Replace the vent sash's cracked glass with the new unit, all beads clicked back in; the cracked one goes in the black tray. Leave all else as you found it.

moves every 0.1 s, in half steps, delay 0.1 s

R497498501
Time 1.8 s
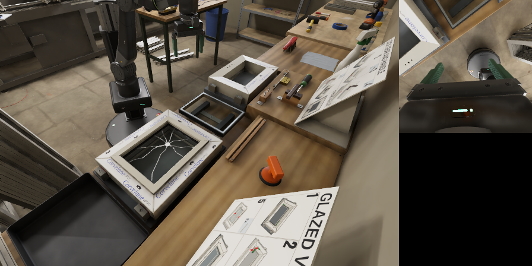C546 R490599468500600500409500459110e419560524

R497494501
R497482501e500484500
R497466501e500466500
R497452501e500456500
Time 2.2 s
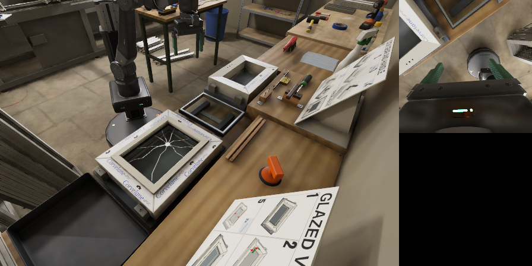C546 R490596468500600500409500459110e420559524

R497444501e503458499
R497450501e501458498
R497456501e500458500
R497460501e500458500
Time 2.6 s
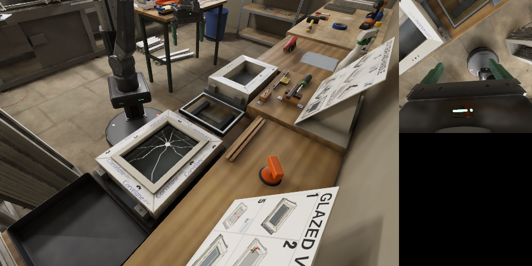C546 R490587468500600500409500459110e420550524

R497456501e500458500
R497456501e500458500
R497460501e500458500
R497470501e497458501
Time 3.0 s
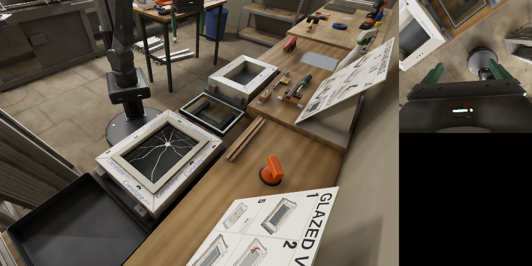C546 R490577468500600500409500459110e420541524

R497482501e496470503
hold
hold
hold
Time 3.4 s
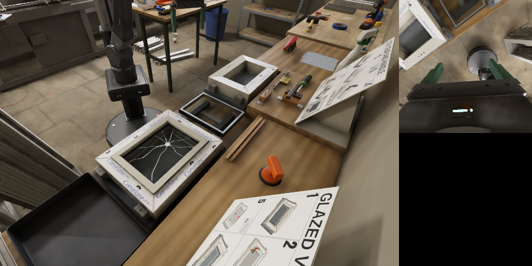C546 R490574468500600500409500459110e419535524

hold
hold
B504501500
B512502500
B523504500
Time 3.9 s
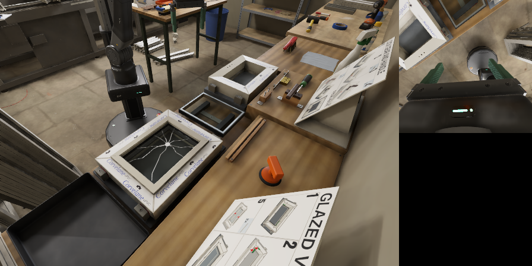C546 R491574468500600500409500459110e420535524

B534505500
B543507500
B551509500
B557510500
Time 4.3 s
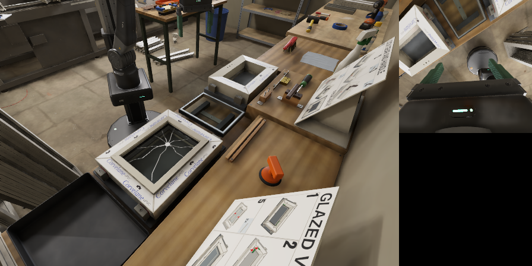C546 R499574454500600500409500459110e427535513

B562510501
B566511501
B568511500
B568511500
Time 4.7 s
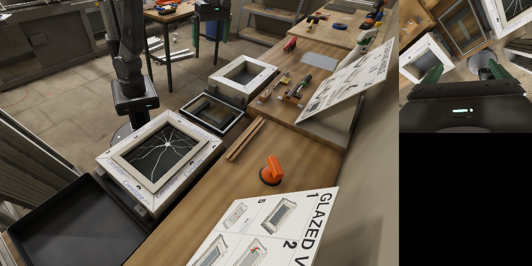C546 R513574431500600500409500458110e440535490

B566511500
B562511500
B557510500
B551508500
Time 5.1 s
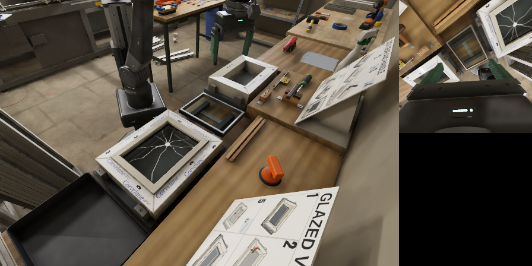C546 R528574407500600500409500458110e455535466

B543507500
B534506500
B524504501
R496498503 B513502501
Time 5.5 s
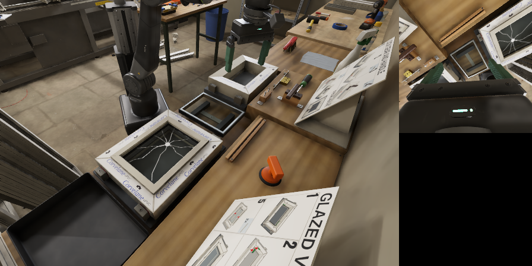C546 R538574392500600500409500458110e465535450

hold
hold
hold
hold
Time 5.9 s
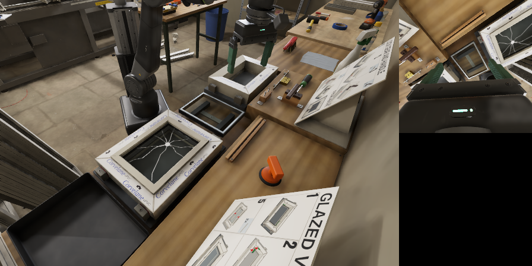C546 R538574391500600500409500458110e467535447

R484504496500504500460
R465510494500512500460
R439518487500520500460
R418528481500528500500
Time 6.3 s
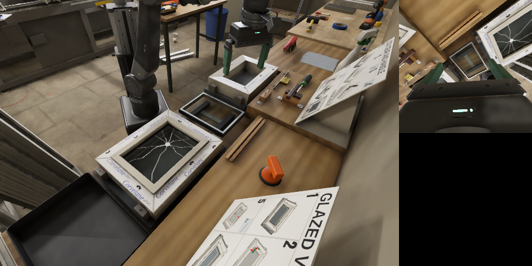C546 R534576390500600500407500464110e465534447

R404532478500532500500
R402532477500534500460
R402534477500534500472
R402534477500534500500
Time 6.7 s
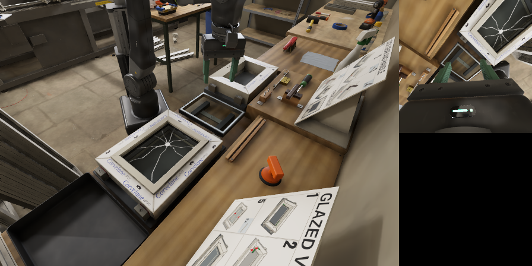C546 R514583385500600501401500487070e452530451

R402534477499534502500
R402534477499536502500
R403534475497536501500
R403534475498534499500
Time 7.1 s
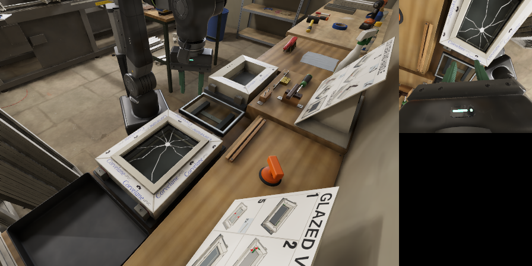C546 R494591380500600500401500513042e442528455

R404534478500534500500
R404534478499534502500
R404534476499534502500
R404534476499534502500
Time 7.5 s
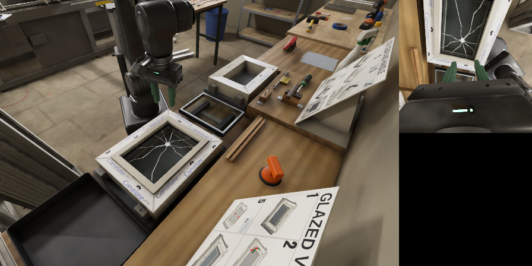C546 R473598375501600500407501537042e436527458

R406534477500534500500
R412532478500530500500
R435524483499522502500
R458514490499514502500
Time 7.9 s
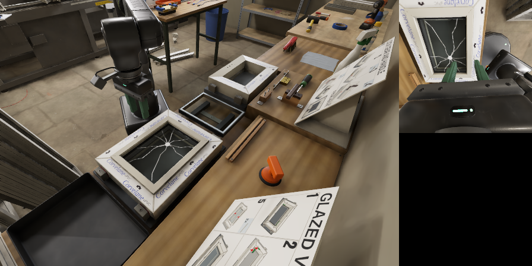C546 R454606370501600500419501558042e434527458

R479506496499508502500
hold
hold
hold
hold
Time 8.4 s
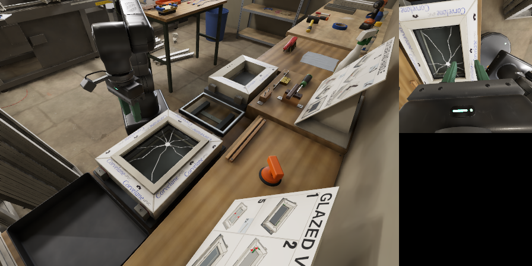C546 R450607369500600500422500562042e434527458

R503518504
R507540508
R511568514
R513586518
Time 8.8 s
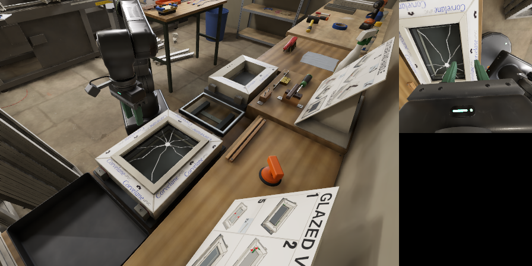C546 R451613370500600500422500562042e434527457

R513592518
R511584514
R506560510
R503534504
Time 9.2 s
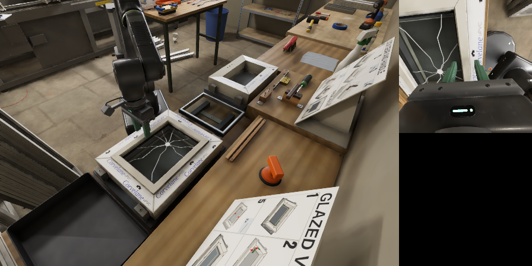C546 R453632374500600500422500562042e436527453

R499514502
hold
R500500500
R500500500500500500460
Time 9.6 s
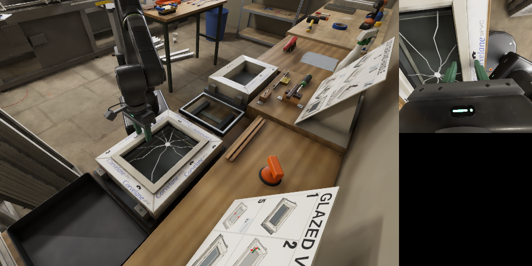C546 R453635374500600500422500562042e437528451

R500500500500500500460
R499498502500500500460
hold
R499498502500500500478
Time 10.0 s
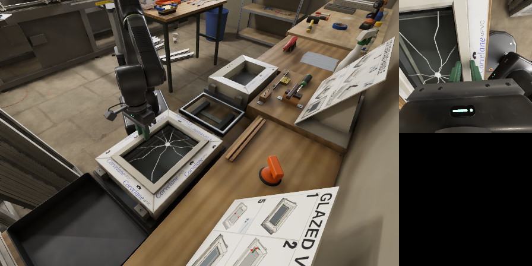C546 R454635373500600500422500562022e437528451

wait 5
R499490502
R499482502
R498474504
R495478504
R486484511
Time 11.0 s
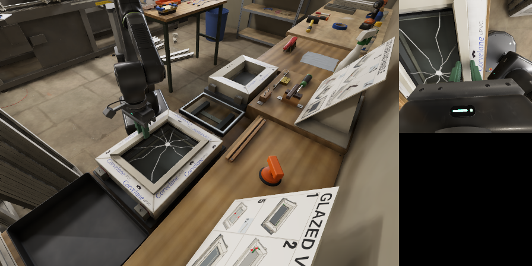C546 R454632374500600500421500562022e437528452

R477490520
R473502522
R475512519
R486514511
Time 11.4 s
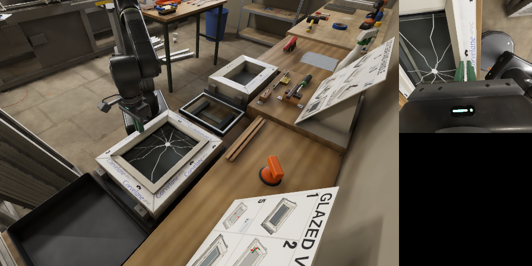C546 R450630376500600500422500562006e434527457

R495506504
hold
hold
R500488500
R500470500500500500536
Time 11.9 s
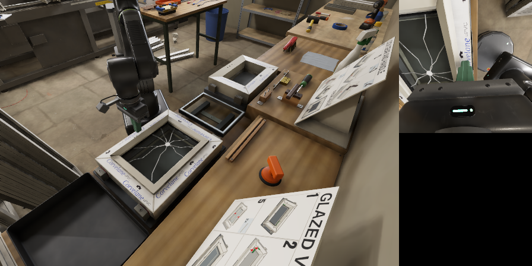C546 R448632378500600500422500562000e434527457

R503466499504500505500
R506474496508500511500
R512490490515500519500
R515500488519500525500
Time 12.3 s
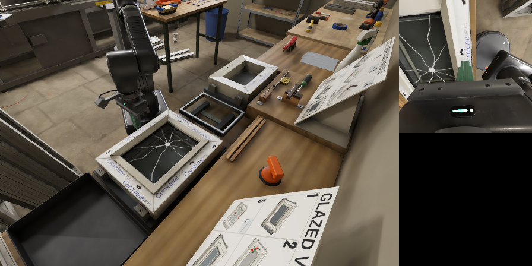C546 R448626378497600503422496562000e434527458

R519506485521500529500
R518506487521500529500
R518506487522500527500
R518506487522500527500
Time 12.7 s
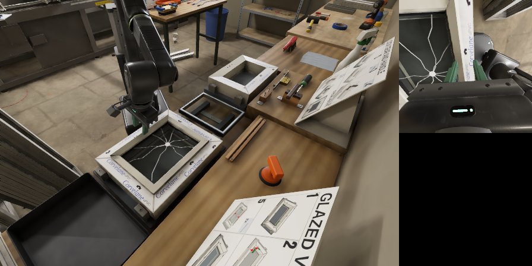C546 R452626375477596517425471559036e442529444

R514506489519500525500
R513504493513500518500
R505500498508500511500
R502498501504500505500
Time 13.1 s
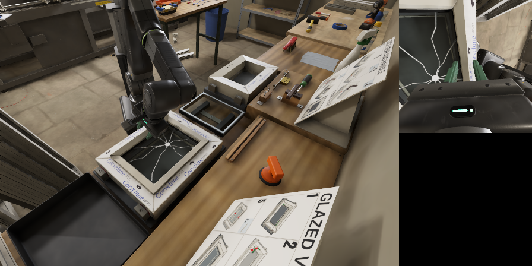C546 R455628372461587530432451554036e451534432

R499498502
hold
hold
R499500502
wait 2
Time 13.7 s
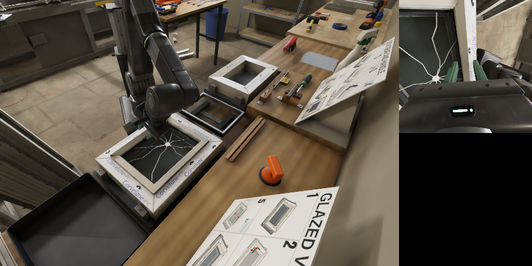C546 R456628372460586532433448553036e452535430

R498498504
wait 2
R498502504500500500496
R493514505
R489528508
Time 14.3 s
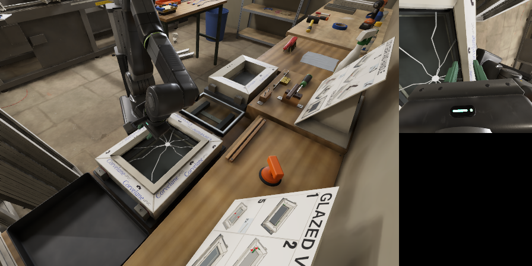C546 R455628372460586532433448553036e452535431

R488528510
R491520509
R495510506
hold
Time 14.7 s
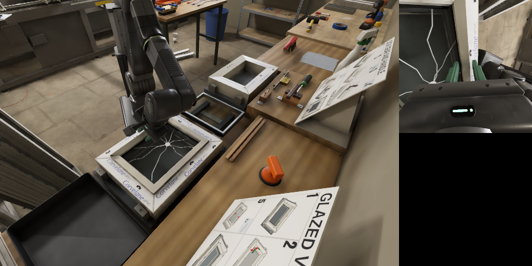C546 R453633374459586532433448553032e452535430

hold
R499500502500500500468
hold
hold
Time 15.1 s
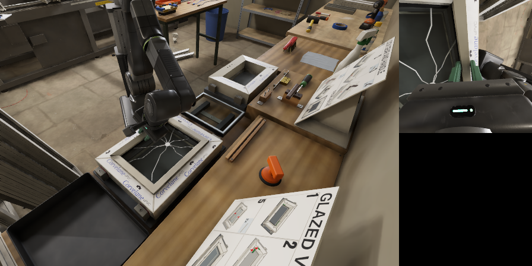C546 R453634374459586532433448553023e452535430

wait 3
R499494502497500496500
R499488502493500492500
R497482501488500485500
R496480503482500478500
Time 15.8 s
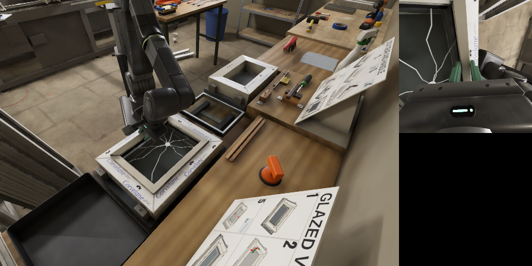C546 R453633374462587530432451554021e451534431

R493482505478500473500
R491486509477500470500
R485492512477500470500
R482498513477500470500
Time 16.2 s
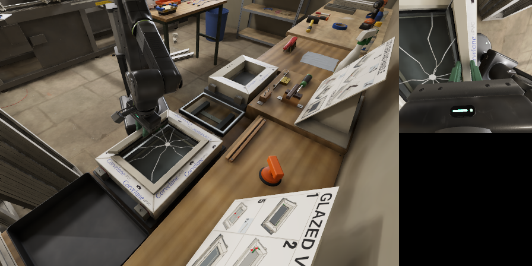C546 R452629375479596517424473560021e442530443

R481504515480500474500
R484508514482500478500
R488510510488500487500
R493512505
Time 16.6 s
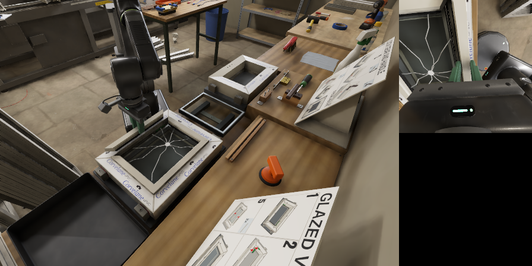C546 R448630378498600502422498562021e435527456

R498512504
R499510502502500501521
hold
R500502500500500500500
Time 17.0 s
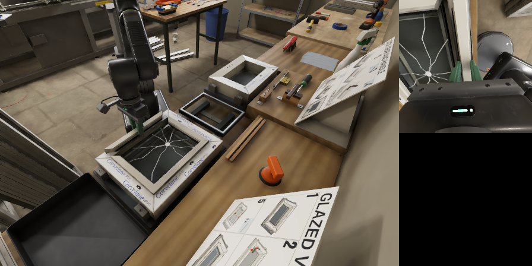C546 R447633379500600500422500562021e434527457

hold
hold
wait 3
R500480500
R504460497
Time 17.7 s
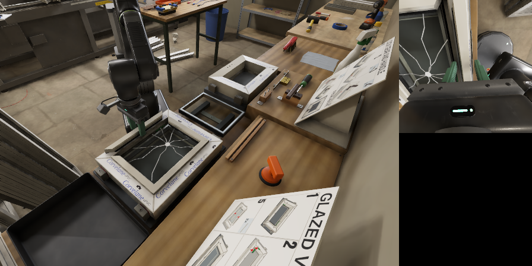C546 R447633378500600500422500562042e434527457

R518458487
R537468472
R559484454
R576496442
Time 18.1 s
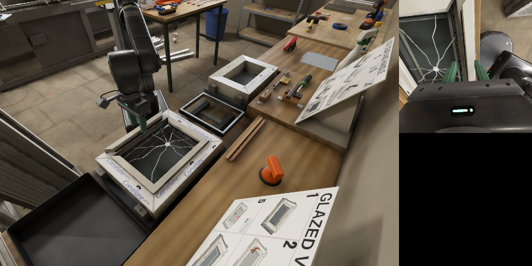C546 R451625375500600500422500562042e434527457

R585500435
R585500435
R585502435
R585502435
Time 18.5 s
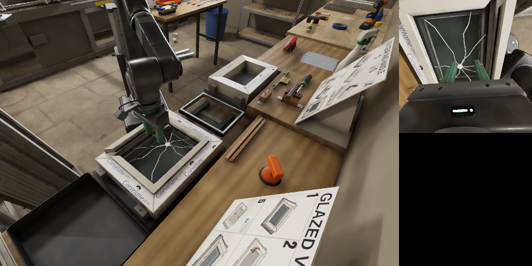C546 R468625362499600500422499562042e443530443

R581502438
R574506443
R554524460
R531540478
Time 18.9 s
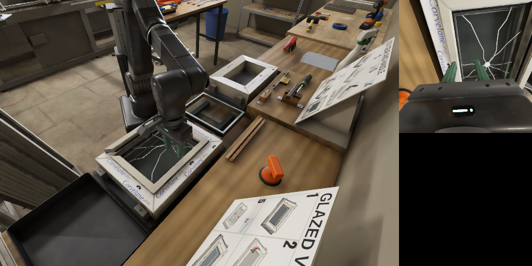C546 R486626348499600500422499562042e454536429

R513542493
R503532499
R497516501
hold
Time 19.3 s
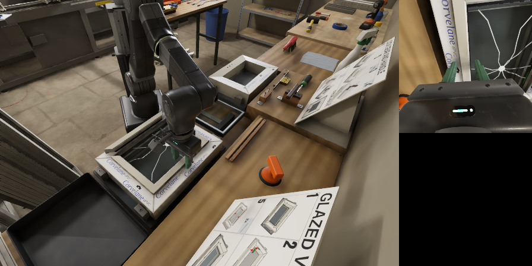C546 R490634345499600500422499562042e458539424

hold
R499498502500500500460
R499498502500500500460
R499498502500500500460
hold
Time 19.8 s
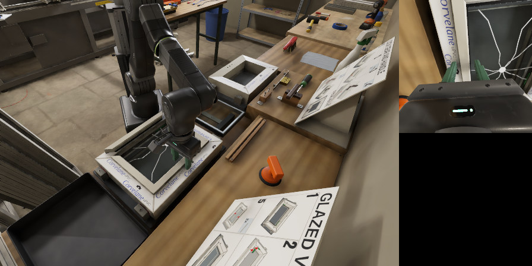C546 R490634345500600500422499562042e458539424

R499498502498500499461
hold
hold
hold
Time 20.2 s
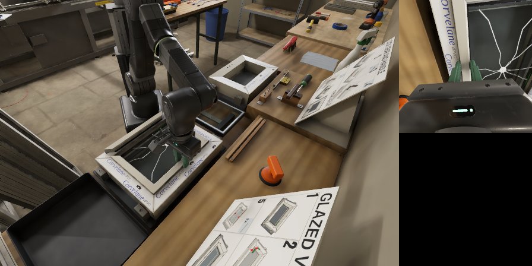C546 R490634345500600500422500562021e458539424

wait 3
R497490501
R497482501
R499474502500500500500
R503476499
R513484491
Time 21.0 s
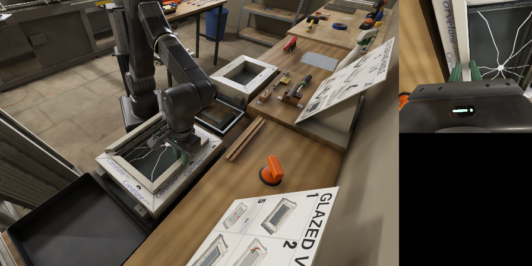C546 R490631345500600500422500562021e457538425

R522492482
R526504480
R522510482
R513512491
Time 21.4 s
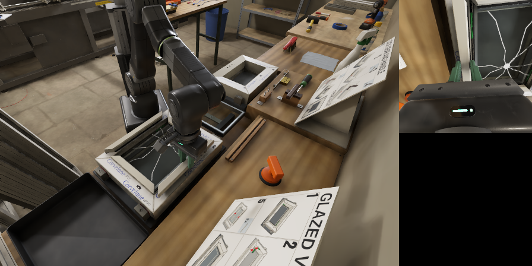C546 R495630341500600500422500562021e460540422

R504510497500500500521
R499506502
hold
hold
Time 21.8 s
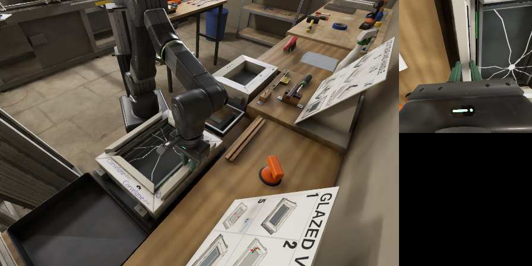C546 R496632340500600500422500562021e462542420

hold
hold
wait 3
R499478502
R497458501498498499500
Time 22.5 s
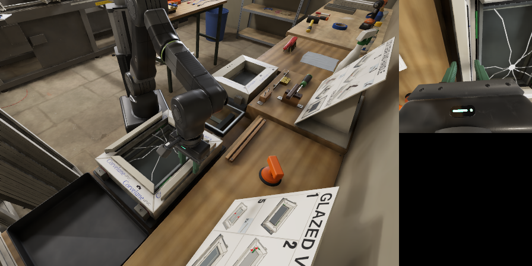C546 R496632340499600500422499562042e462542420

R488458501499488497500
R479472498501480498500
R471486496500470500500
R463496497500464500500
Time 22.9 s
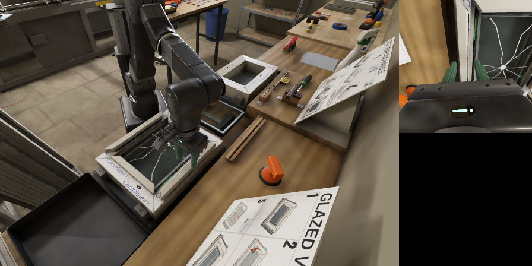C546 R493625340501600500416500554042e459540422

R461500498500462500500
R462500496500462500500
R463498497499462502500
R462498499499462502500
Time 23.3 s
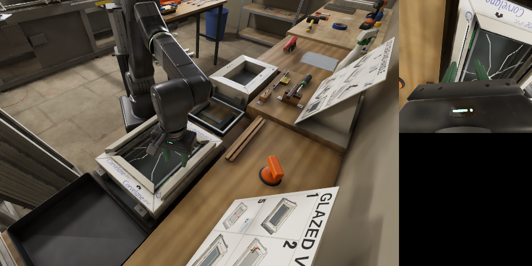C546 R485625339501600500404501527042e456539423

R461498498500462500500
R462500496500462500500
R462500496500462500500
R463500497500460500500
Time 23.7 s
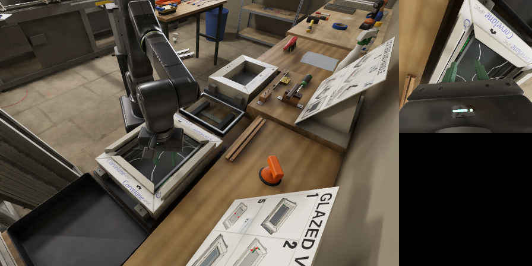C546 R477625338500600500400500499042e453538423

R463498497500462500500
R463498497500462500500
R461498498500462500500
R461500498499462502500
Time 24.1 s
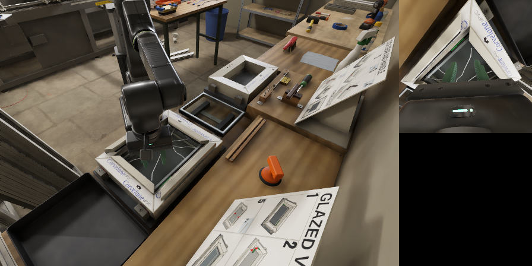C546 R469625337501600500404501471042e450537423

R463500497499462502500
R463500497500462500500
R463498497500462500500
R462498499500462500500
